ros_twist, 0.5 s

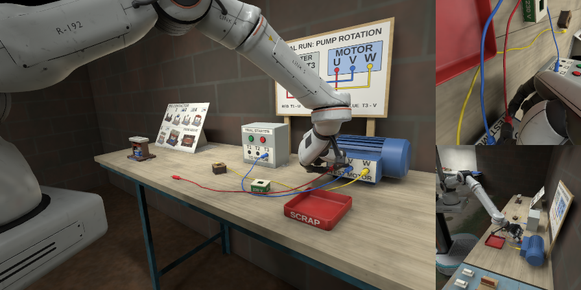R 753 -474 831, 65 -50 -57, 32 86 -39, 0, tips 27 51 154, 28 81 156, 9 64 89, -14 60 79, -31 59 72. Base. Camera -79 -462 1111, 88 42 -22, 42 -90 -8

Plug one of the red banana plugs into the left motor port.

twist: {linear: {x: 0.000, y: 0.000, z: -0.001}, angular: {x: 0.00, y: 0.00, z: 0.00}}
gripper: {position: 0.000}
thumb: {thumb_x: -0.002, thumb_y: 0.001, thumb_z: -0.001}
index: {index_x: 0.000, index_y: 0.000, index_z: 0.000}
middle: {middle_x: 0.000, middle_y: 0.000, middle_z: 0.000}
ring: {ring_x: 0.000, ring_y: 0.000, ring_z: 0.000}
little: {little_x: 0.000, little_y: 0.000, little_z: 0.000}
cmd_vel: {linear: {x: 0.001, y: 0.000}, angular: {z: 0.000}}
